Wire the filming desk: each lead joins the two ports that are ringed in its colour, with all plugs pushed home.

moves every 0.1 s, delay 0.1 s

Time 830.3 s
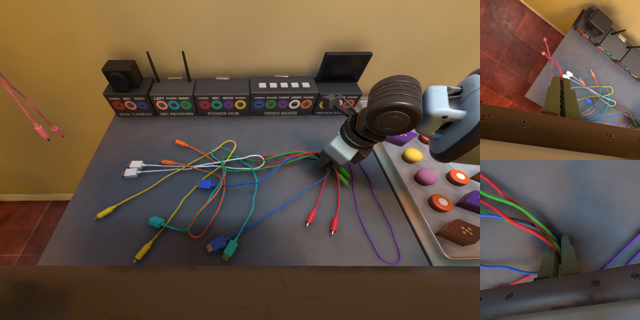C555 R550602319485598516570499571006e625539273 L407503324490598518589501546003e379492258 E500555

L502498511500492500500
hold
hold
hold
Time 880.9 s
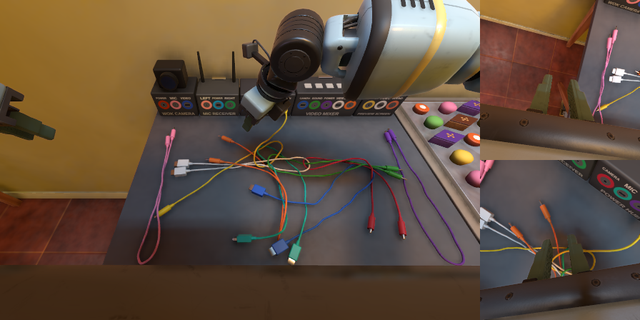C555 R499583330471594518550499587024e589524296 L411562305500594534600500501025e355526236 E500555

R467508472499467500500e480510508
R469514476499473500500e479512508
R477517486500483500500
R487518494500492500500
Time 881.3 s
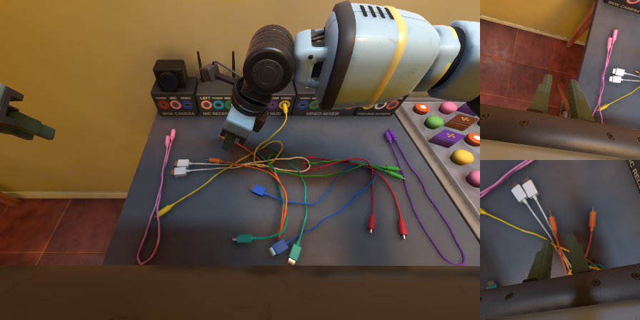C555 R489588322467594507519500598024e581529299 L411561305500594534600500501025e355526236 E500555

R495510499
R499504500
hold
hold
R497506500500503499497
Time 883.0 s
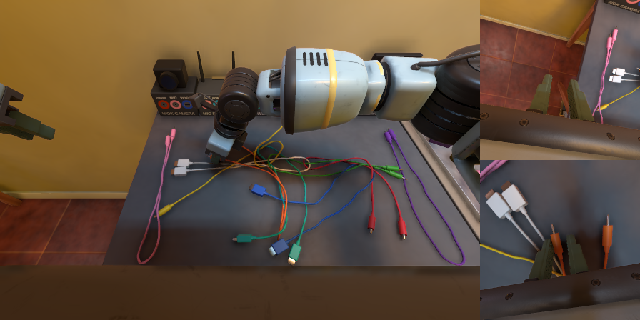C555 R483603325472596509531500595022e571536301 L411561305500594534600500501025e355526237 E500555

Re499498500
hold
hold
hold
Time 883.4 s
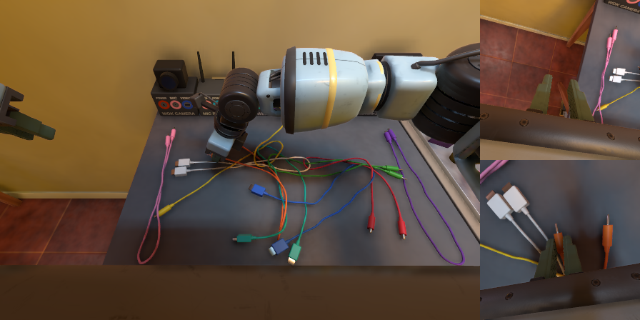C555 R483604325472596509531500595011e571536301 L411561305500594534600500501025e355526237 E500555

hold
R500500501500500500500
hold
hold
R500501500
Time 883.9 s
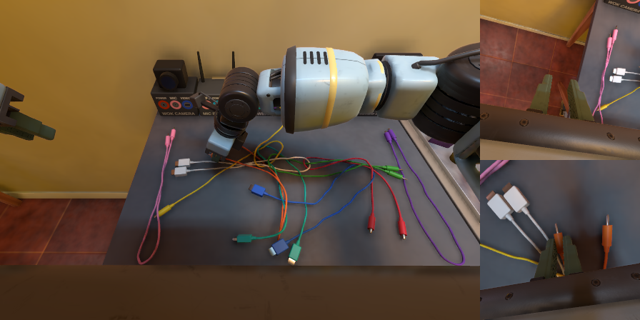C555 R483603325472596509531500595011e571536301 L411561305500594534600500501025e355526236 E500555

hold
R500500500
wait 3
R500500500500500500510
R500500500500500500503
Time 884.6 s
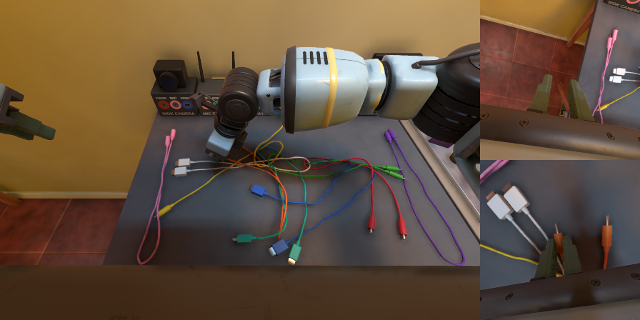C555 R483603325472596509531500595019e571535301 L411561305500594534600500501025e355526236 E500555

hold
hold
R500500500500500500486
hold
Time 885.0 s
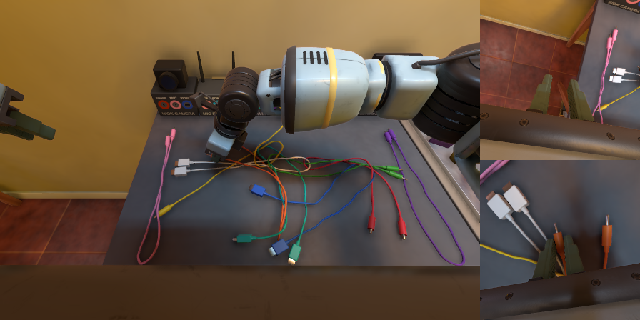C555 R483603325472596509531500595011e571535301 L411561305500594534600500501025e355526236 E500555

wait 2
R501495501501500499500
R502487501
R502473501500501500500
R504461501500502500500
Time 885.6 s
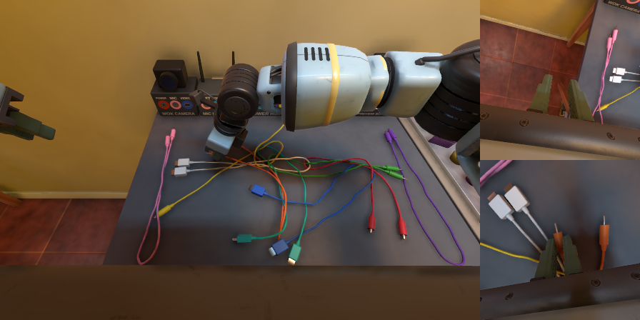C555 R484597326473596510532499595011e572532301 L411561305500594534600500501025e355526236 E500555

R512456503500506500500e514473495
R523459506500510500500
R536470509500514501500
R545483511501517501500
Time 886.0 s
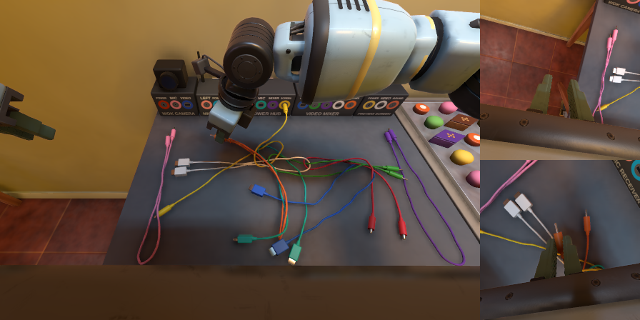C555 R490582328473595513542499591011e581523298 L411561305500594534600500501025e355526236 E500555

R550492513501518501500e541492485
R551497513501519501500
R551499513501519501500
R552500513501519500500
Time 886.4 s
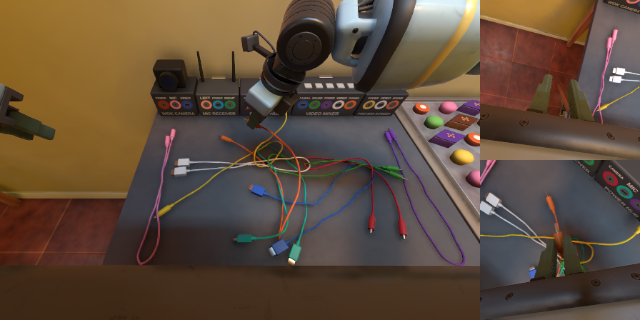C555 R512578333476595522565499576011e598521292 L411561305500594534600500501025e355526236 E500555

R552500514501519500500e533501481
R552500513501519501500e530499480
R552500513501520501500e529500479
R552499513501520500500e526502480
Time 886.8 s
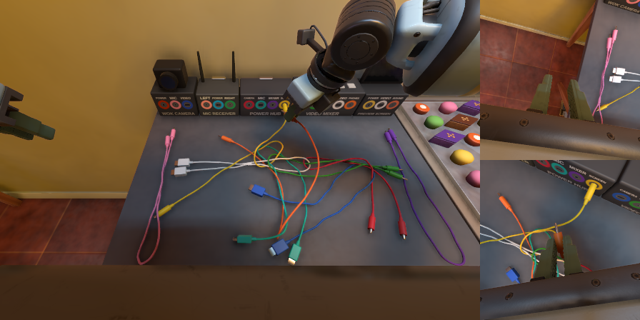C555 R534578339482594529584499554011e612521283 L411561305500594534600500501025e355526236 E500555

R552500513501519500500e523504481
R552500513501519500500e521503481
R552500513501519500500e520504481
R552500514502518500500e516502483
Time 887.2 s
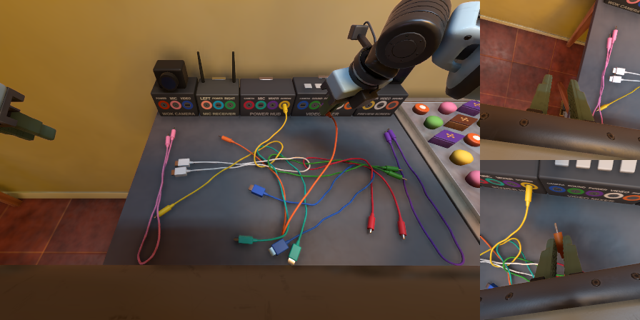C555 R557579344491593535596499528011e621523275 L411562305500594534600500501025e355526236 E500555

R549508515501517500500
R545516518501515500500
R533524521501510500500
R522531521501506499500
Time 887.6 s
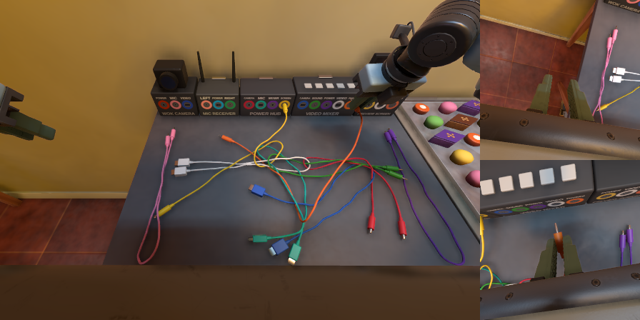C555 R577583351499593537600499504011e625527271 L411561305500594534600500501025e355526236 E500555

R511528516
R504519510
R500509505
hold
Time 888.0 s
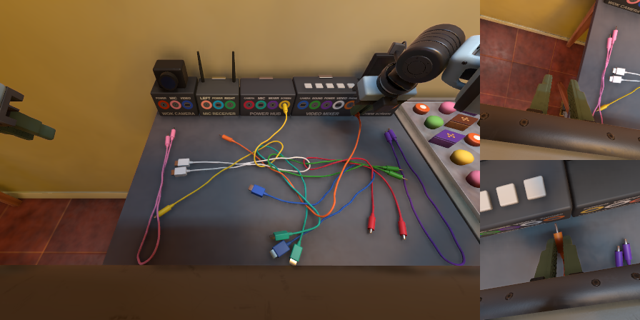C555 R581593357501593538600498501011e623531274 L411561305500594534600500501025e355526236 E500555

hold
hold
R500500501500501501500
R499499502499501502500
R498499503
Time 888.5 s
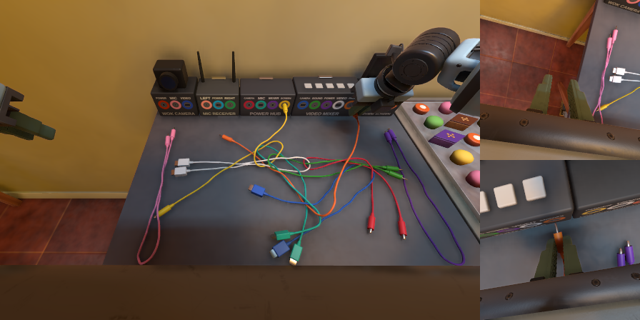C555 R581593358501593538600499500011e623531274 L411561305500594534600500501025e355526236 E500555

R499500504
R500501505
R500500506e496497504
R499499507
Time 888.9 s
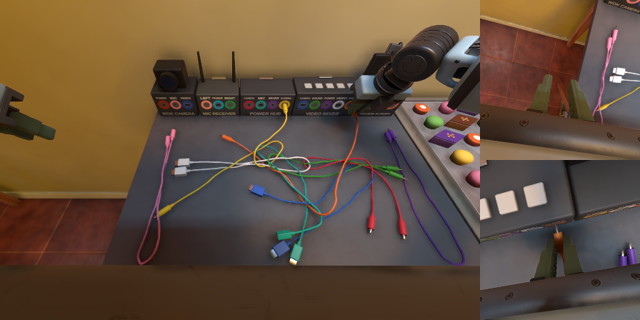C555 R581593360500593537600500500011e622531276 L411561305500594534600500501025e355526236 E500555

R500499508
R499499509502500500500
R499499508
R500499510
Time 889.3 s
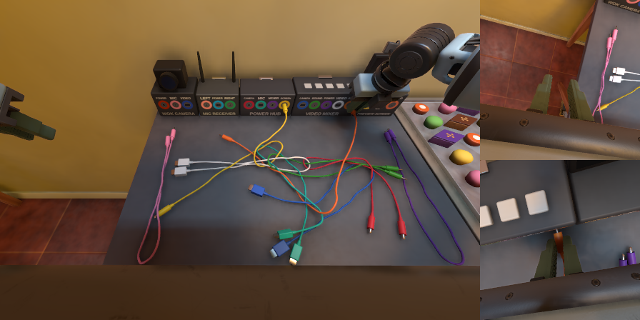C555 R581594362501593536600499500011e620531277 L411561305500594534600500501025e355526237 E500555

R500499512503500500500
R500500514
R499500513504500500500
R500500514
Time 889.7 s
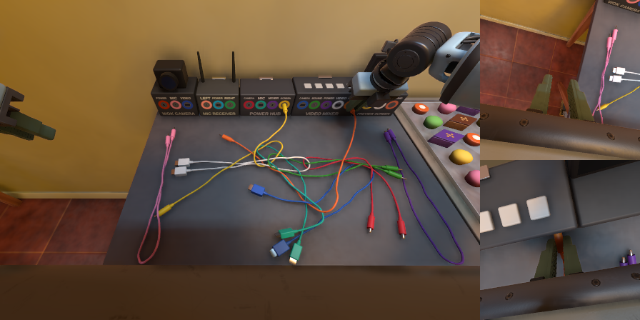C555 R581594363501593536600499500011e619531279 L411561305500594534600500501025e355526237 E500555

hold
R500500514
hold
hold
R500500508503500501500
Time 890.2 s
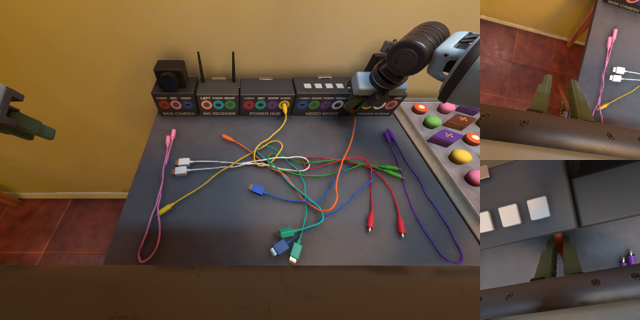C555 R581594363501593536600499500011e619531279 L411561306500594534600500501025e355526237 E500555

R500499502502500501510
R499499501502500500508
hold
hold
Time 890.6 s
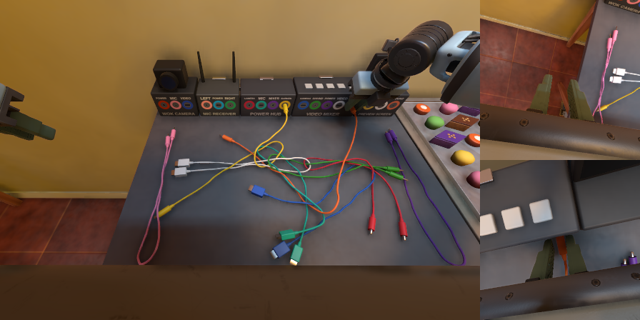C555 R581593363501593537600499500019e620531278 L411561305500594534600500501025e355526236 E500555

R501499498
R500493496
R496485493500500500505
R486478489500499500500
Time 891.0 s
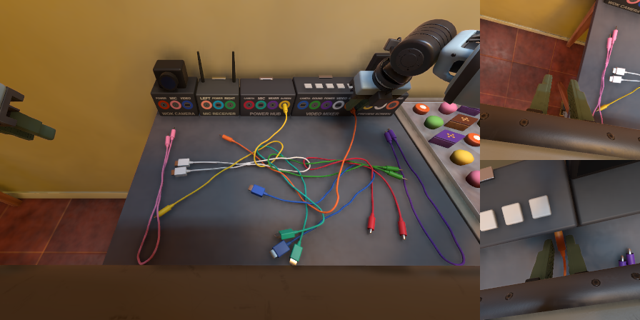C555 R579589360501593537600499500024e621530276 L411561305500594534600500501025e355526236 E500555

R474476485500496500500e499486500
R457484484500490500500e493488505
R444494485499483500500e486494513
R438499486499478500500e482497517
